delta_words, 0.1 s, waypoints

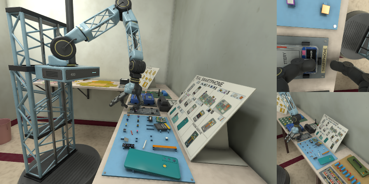R -38 301 814, -12 99 0, -99 -12 2, 30, tips 0 -28 157, 30 123 159, 0 26 160, -30 124 157. Camera 314, 1 22 97, 100 -6 0

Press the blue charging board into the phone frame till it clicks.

R down 13 tipaway 0 open 1t500499501i500502499m500499499r500500500
